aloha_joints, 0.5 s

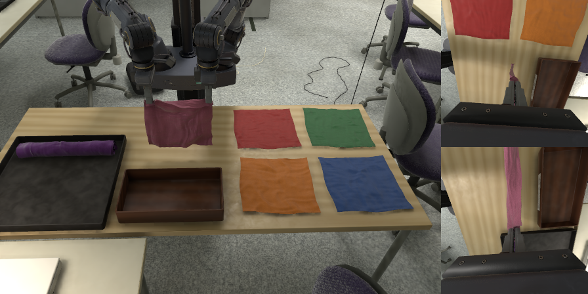R joints -7 48 21 56 -34 87 -63, 590 -105 267, 0 0 -100, 100 0 0, 2. L joints -18 48 1 55 -20 84 -69, 591 95 266, 0 0 -100, 100 -1 0, 2. Torso joints 471. Base. Camera 1567 88 927, -74 4 -67, 4 100 1
[-0.310, 0.831, 0.009, 0.961, -0.344, 1.465, -1.204, 0.02, -0.129, 0.841, 0.368, 0.972, -0.591, 1.524, -1.091, 0.02, 0.471, 0.000, 0.000, 0.000]

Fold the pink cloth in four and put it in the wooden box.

[-0.301, 0.851, 0.008, 0.963, -0.345, 1.442, -1.206, 0.00, -0.123, 0.861, 0.363, 0.973, -0.596, 1.501, -1.093, 0.00, 0.471, 0.000, 0.000, 0.000]
